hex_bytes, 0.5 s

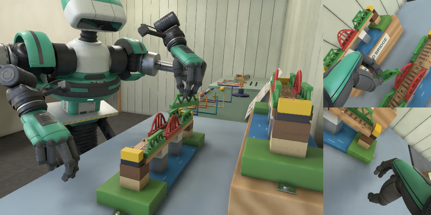R -222 263 482, 1 100 -1, 83 -1 -56, 50, tips 15 14 125, 24 80 125, 6 79 125, -10 40 66, -22 39 60. L 71 114 668, 1 100 -1, -64 1 77, 4, tips 15 -37 124, 23 -56 125, 6 -56 125, -10 -43 56, -22 -42 51. Base. Camera 331, 1 23 97, 100 -2 0

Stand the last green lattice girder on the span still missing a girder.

8008008008008008007BB800800800800800800800800800800800800800800800DF879581580D7FC3C0FFF800800800800800800800800800800800800800800800800800800
